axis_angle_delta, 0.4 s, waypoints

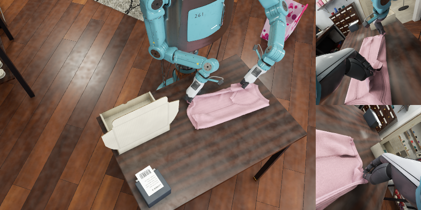R 316 -175 42, -17 -3 -99, 30 -95 -2, 0, tips 19 46 122, 24 56 125, 4 48 122. L 389 95 94, -27 -3 -96, -40 91 8, 0, tips 12 -42 123, 20 -52 125, 4 -54 124. Base. Camera 969 -683 1334, -46 23 -86, 47 88 -2

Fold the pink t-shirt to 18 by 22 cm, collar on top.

right position: 0.6 -0.1 -0.4; rotation: 0.18 0.65 0.74 3.0; gripper: 0.1; thumb: 0.0 2.3 -1.2; index: -0.4 -2.0 -0.9; middle: 0.0 -0.4 -0.3
left position: 2.7 -0.3 -2.5; rotation: 0.08 0.99 0.12 3.1; thumb: 0.7 -2.7 -1.3; index: 0.0 1.9 -1.0; middle: 0.0 0.8 -0.4
